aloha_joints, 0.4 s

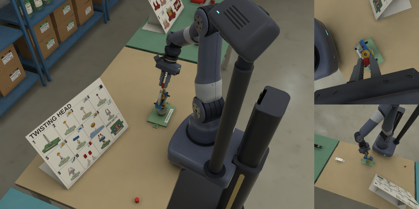R joints 35 17 112 22 65 48, 331 -95 204, 3 39 -92, 100 -8 0, 17. Torso joints 590. Base. Camera -175 802 1152, 35 -59 -73, -85 -52 0
[0.604, 0.298, 1.946, 0.382, 1.140, 0.839, 0.16, 0.590, 0.000, 0.000, 0.000]

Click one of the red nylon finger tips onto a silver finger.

[0.600, 0.311, 1.957, 0.382, 1.113, 0.836, 0.00, 0.590, 0.000, 0.000, 0.000]
